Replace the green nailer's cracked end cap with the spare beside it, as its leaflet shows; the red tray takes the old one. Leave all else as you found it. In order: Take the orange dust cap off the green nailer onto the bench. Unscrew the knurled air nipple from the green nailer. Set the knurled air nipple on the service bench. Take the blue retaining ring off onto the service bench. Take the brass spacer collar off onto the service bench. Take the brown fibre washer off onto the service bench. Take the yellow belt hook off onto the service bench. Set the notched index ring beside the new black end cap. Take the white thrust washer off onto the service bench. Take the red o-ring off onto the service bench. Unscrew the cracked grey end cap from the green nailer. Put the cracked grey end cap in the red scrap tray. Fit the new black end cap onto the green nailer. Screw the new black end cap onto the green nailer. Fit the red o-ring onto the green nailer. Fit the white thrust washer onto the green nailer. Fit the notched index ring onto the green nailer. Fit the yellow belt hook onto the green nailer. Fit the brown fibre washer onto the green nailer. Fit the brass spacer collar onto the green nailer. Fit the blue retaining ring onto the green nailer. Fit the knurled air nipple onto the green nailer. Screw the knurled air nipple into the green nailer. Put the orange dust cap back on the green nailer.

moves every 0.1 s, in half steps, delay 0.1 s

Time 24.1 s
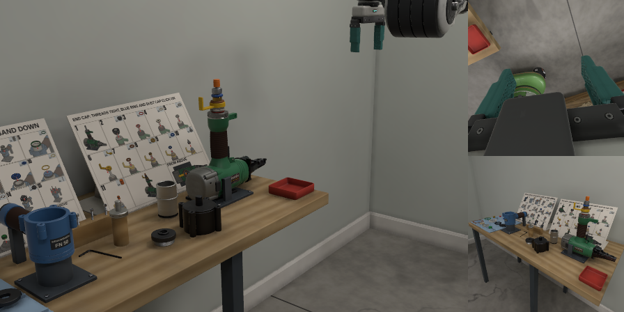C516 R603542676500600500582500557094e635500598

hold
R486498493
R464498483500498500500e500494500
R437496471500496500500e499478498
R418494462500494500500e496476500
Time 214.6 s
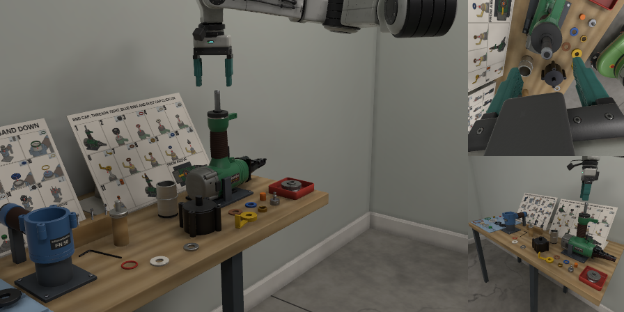C516 R484555615499600500599501487072e569508608

R457516405499476498500e458500490
R456528404500474500500
R458542405500474500500
R460550408500474500500
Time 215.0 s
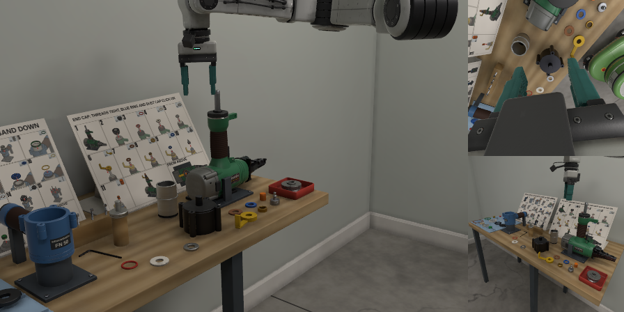C516 R474561595500600500600500505051e559511606

R459556411500474500500e449528479
R460558413500474500500e448530475
R460558413498474501500e449532472
R460562413498474501500e447536469
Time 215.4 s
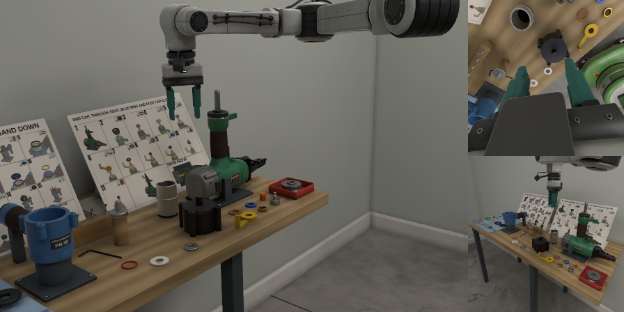C516 R466574576500600500597500525051e548518600

R461560415500474500500e445532465
R460560413501474502500e444530461
R462558412501476502500e444530457
R462558414500476500500e444530452
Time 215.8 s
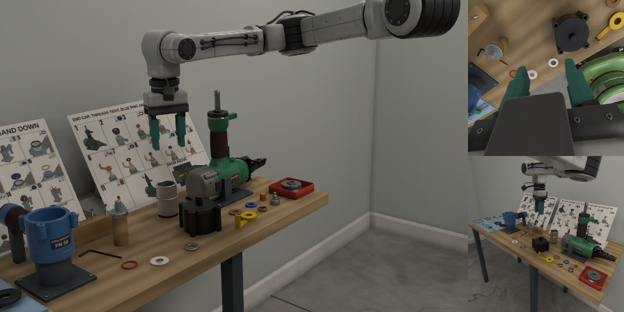C516 R457587557500600500591500542051e536524592

R461560415500474500500e444530446
R460560413500474500500e443532440
R462558412499474503500e448528440
R462560414499474503500e448526435
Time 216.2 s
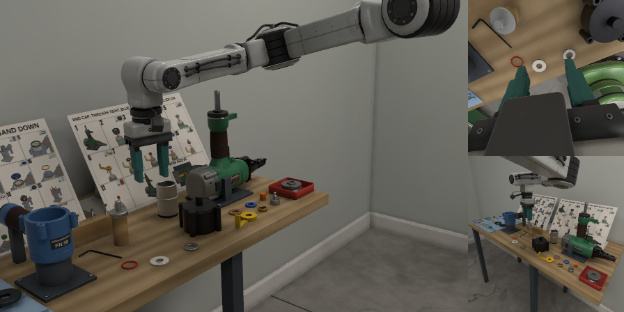C516 R449600538500600500581500559051e523531579

R461562416500474500500e448526427
R462564418500476500500e453528422
R470574432501480502500e464534428
R478582451499486503500e477538438
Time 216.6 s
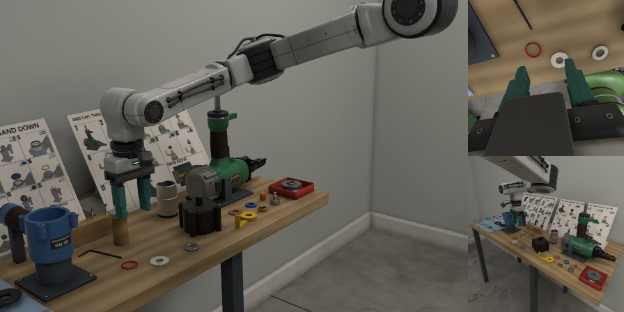C516 R440617520501600500568499573051e513537563

R488574473
R493554490501498502500
R497528499
R500510500
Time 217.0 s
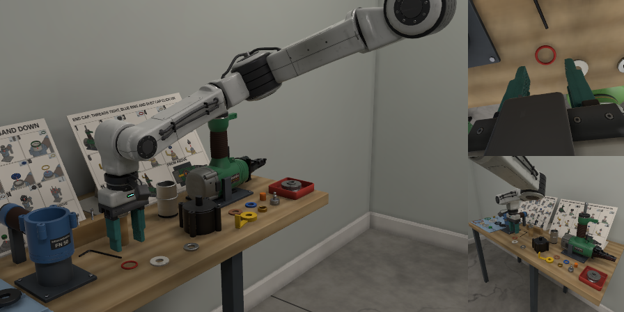C516 R439627518500600500566500575051e512543556

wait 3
R500498500
hold
R500496500
hold
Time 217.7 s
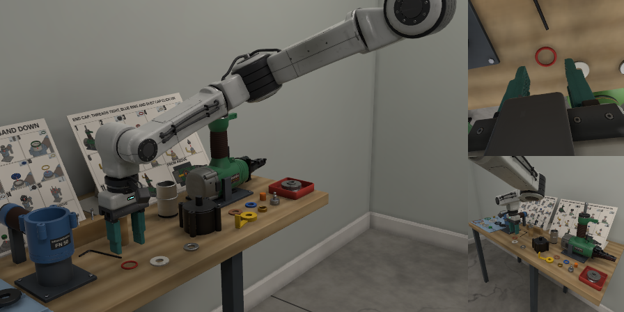C516 R439627518500600500567500575051e512543556

hold
hold
R500518500
R500536500
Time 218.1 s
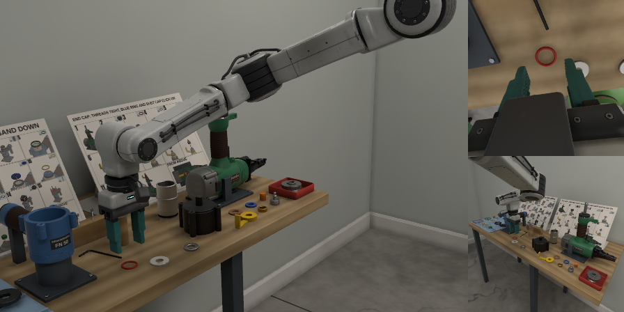C516 R439628518500600500567500575051e512543555

R500544500
R500540500
R500530500
R500520500e499504492
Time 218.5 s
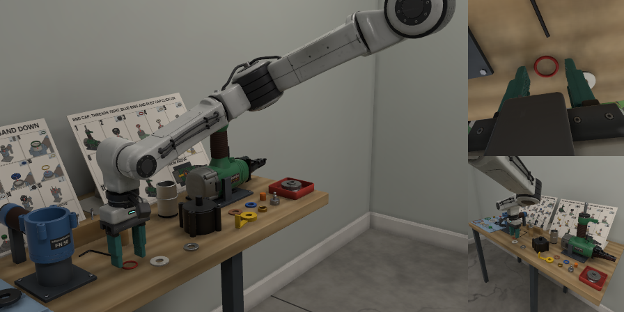C516 R439636518500600500567500575051e512548551

R501512502
R500506500
hold
R502500499500500500460
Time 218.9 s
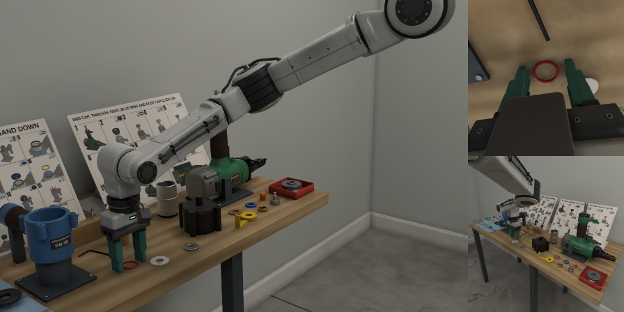C516 R439638518500600500567500575051e512548551

R502500499500500500460
R500500500500500500460
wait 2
R500500500500500500460
R502500499500500500462
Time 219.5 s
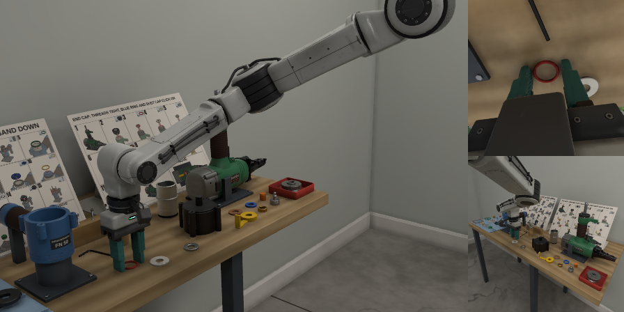C516 R439638518500600500567500575036e512548551

hold
R500496500
R501476502
R503450507
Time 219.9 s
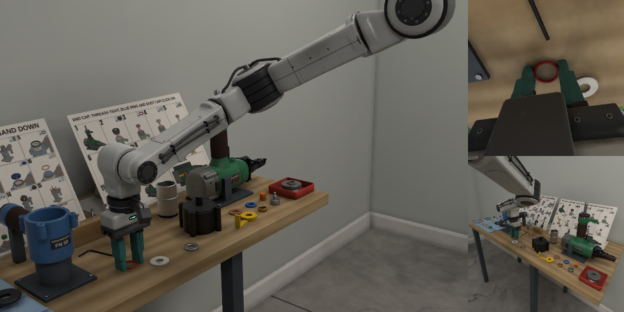C516 R439634518500600500567500575035e512547552

R510428522e507466551
R517416538e514458566
R527418556499500498500e526460576
R532428569e535464576
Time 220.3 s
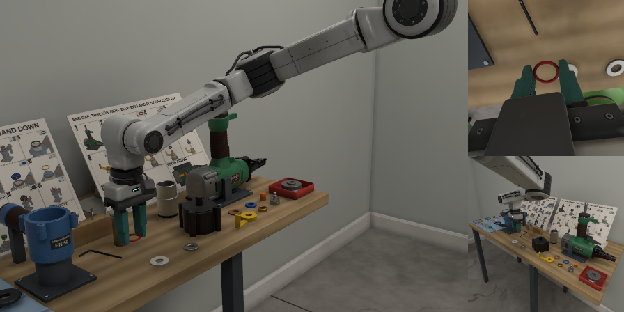C516 R443620526499600500567500575035e516539566

R535434576e541466574
R536436578e544466570
R536436578e546466565
R536436578e549464562
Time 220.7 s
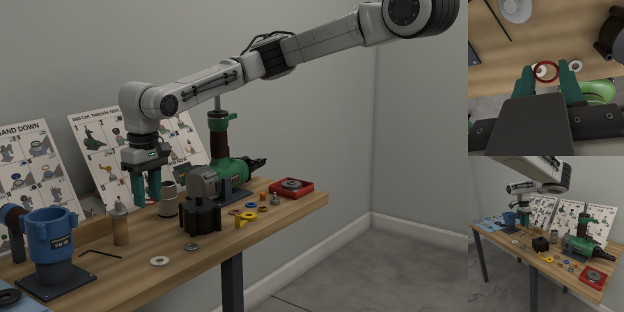C516 R450606542500600500567500575035e526532581

R536436578e549462557
R536436578e548464551
R536436578e551464547
R536436578e552460545
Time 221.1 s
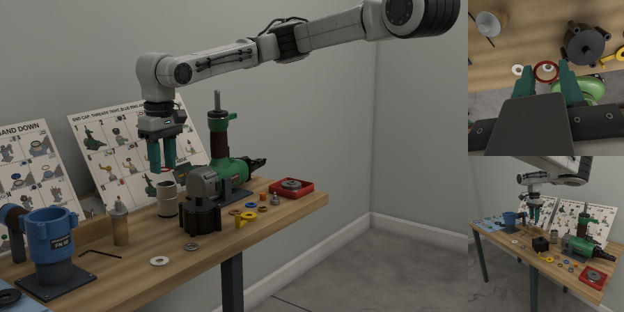C516 R459590561500600500567500575035e537524593

R536438578e553462540
R536436578e553464536
R536436578e551462532
R535436576e550460529
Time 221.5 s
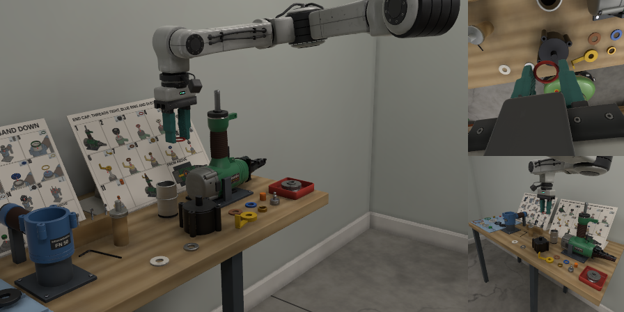C516 R466579576500600500567500575035e548516601

R535438576e548460525
R536438578
R537440580
R538444582
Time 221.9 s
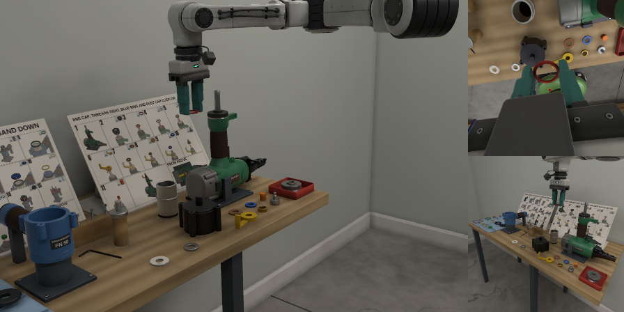C516 R473565592500600500567500575035e559509606

R539454585
R541464589
R542478591
R539488585
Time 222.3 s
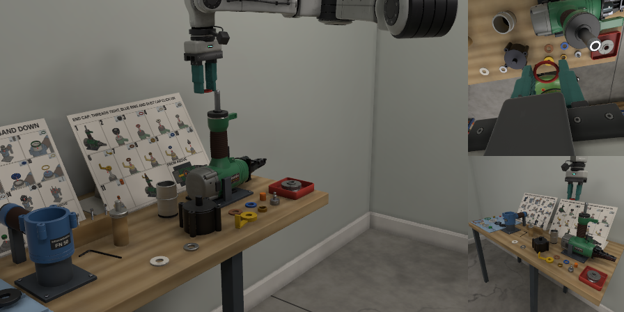C516 R482558611500600500567500575035e568505608

R532496569e528486505
R523500549
R511500526
hold
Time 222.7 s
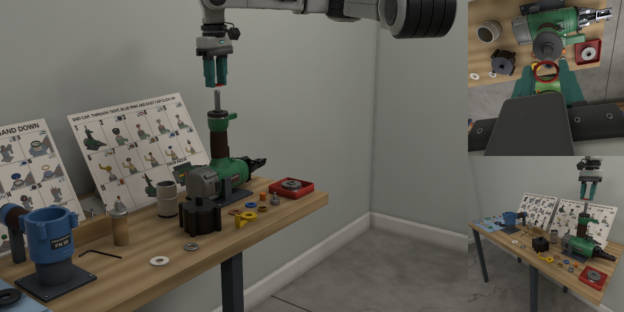C516 R487557622500600500567500575035e572504609

hold
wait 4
R499500498
hold
hold
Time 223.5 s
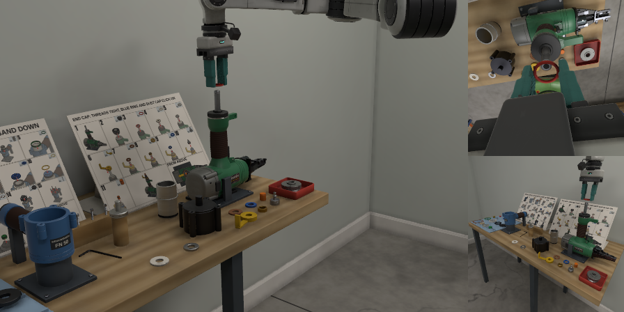C516 R487557622500600500567500575035e572504609

R502500499
hold
R500506500
R500514500
R500522500
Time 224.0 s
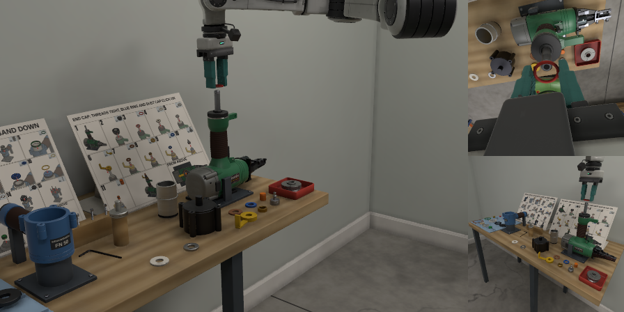C516 R487559622500600500567500575035e572505609

R501524502
R500530500
R500538500
R500546500
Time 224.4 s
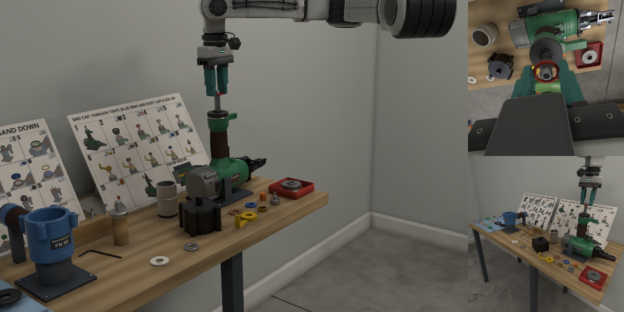C516 R487566622500600500567500575035e572509609

R502550499e502522499
R502542499
R500530500
R500518500
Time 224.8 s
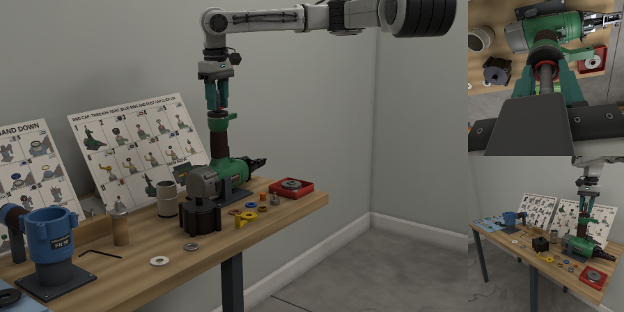C516 R487575622500600500567500575035e572514609

R500506500
hold
hold
R499502498500500500516
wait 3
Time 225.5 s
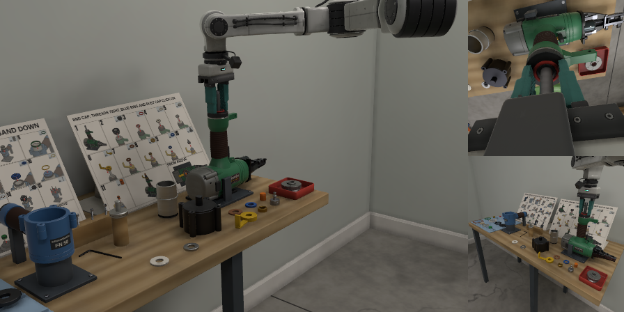C516 R487575622500600500567500575035e572514609

hold
R502502499
hold
hold
R500488500
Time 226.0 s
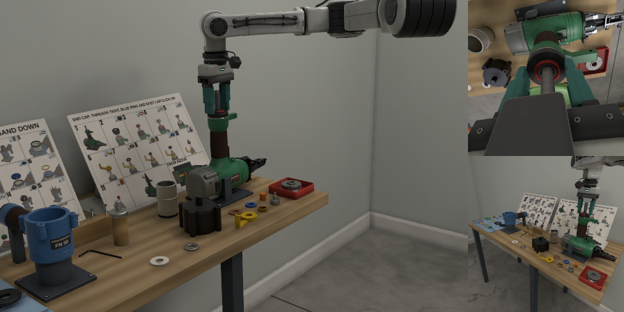C516 R487575622500600500567500575051e572514609

R500464500
R500436500
R502418499e499450503
R497422488
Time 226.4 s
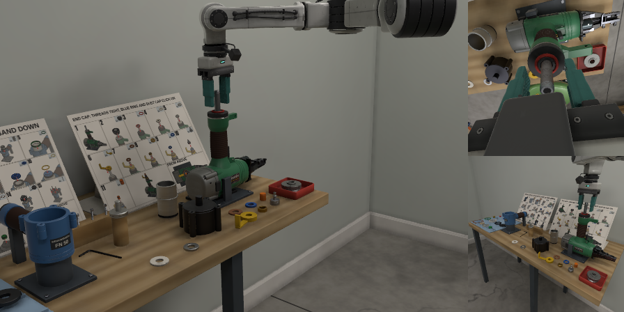C516 R487566622500600500567500575051e572508609

R492440471
R484466448
R476488425
R472508410500500500505e473498494
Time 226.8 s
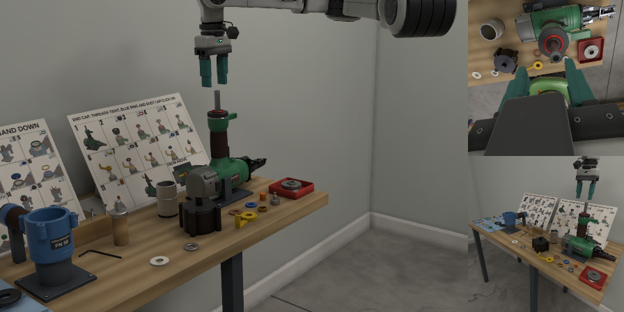C516 R485555614500600500567500575051e570503609

R471524404
R471534404
R473544407
R472554412
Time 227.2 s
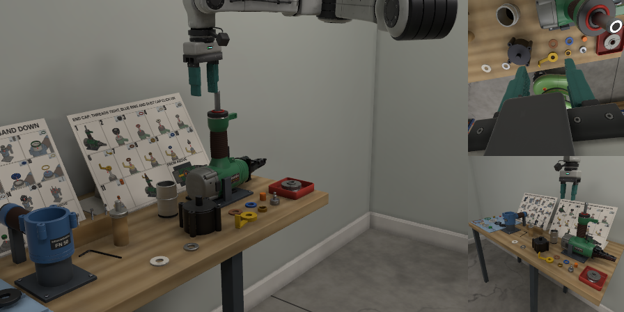C516 R478561594500600501567500575056e562507607

R474558415
R474560415e455530482
R474560415
R474560415
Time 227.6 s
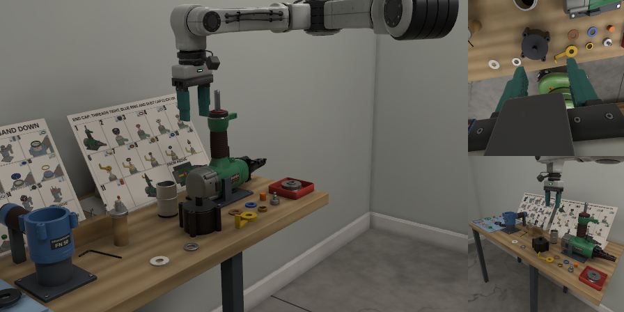C516 R473573576500600500567500574056e552514603

R475562417
R475560417
R474560415
R474560415e448532461
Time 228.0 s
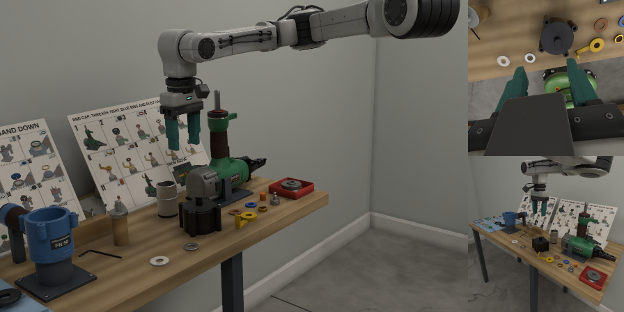C516 R467587558500600500567500575056e542523596

R474560415
R475560417
R475560417
R473560418
